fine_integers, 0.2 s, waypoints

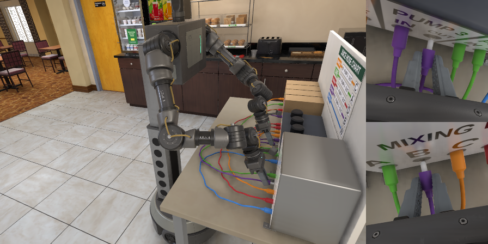R 560 -342 61, 46 -7 -89, 0 -100 8, 17. L 558 -46 62, 44 -22 -87, 0 -97 25, 17. Base. Camera 561 -1073 715, -39 79 -47, 91 41 -7
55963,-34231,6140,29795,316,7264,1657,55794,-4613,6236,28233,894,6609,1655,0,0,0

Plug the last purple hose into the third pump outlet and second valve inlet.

57872,-34144,6220,29796,325,7286,0,57703,-4625,6220,28229,901,6635,0,-5,1,2
